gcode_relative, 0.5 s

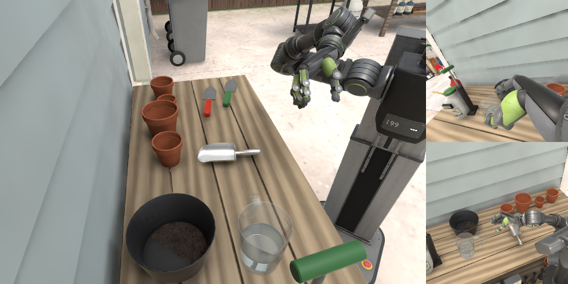R 429 -197 1239, 61 57 -56, 67 -74 -3, 51, tips 16 16 114, 25 83 114, 6 83 114, -11 83 111, -29 85 97. Camera 986 -88 1558, -62 -44 -65, -57 82 -2

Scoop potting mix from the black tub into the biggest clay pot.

G91 G1 X111.1 Y-20.7 Z-0.3 A-3.6 B-12.4 C-4.1 S42.6
M100 (thumb) 0.0 -0.2 0.1
M100 (index) 0.0 5.1 -0.1
M100 (middle) 0.0 -4.4 0.1
M100 (ring) 0.0 -3.1 0.0
M100 (little) 0.9 -0.7 -0.5
